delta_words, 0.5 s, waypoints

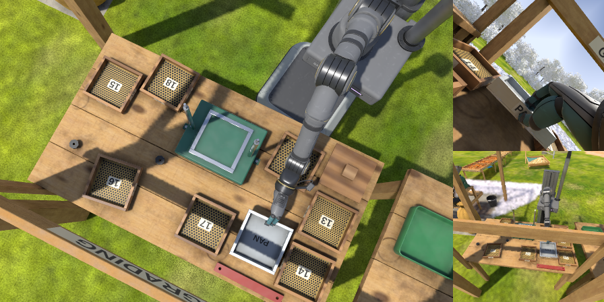R 164 1204 -50, -23 85 -48, -36 -53 -77, 8, tips 13 30 104, 17 51 105, 3 51 105. Base. Camera 1276, 1 99 15, 100 -1 0

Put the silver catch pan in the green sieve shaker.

R left 29 up 126 away 57 tipnear 4 tipleft 2 close 8t502513496i500490496m500494497 B500500500
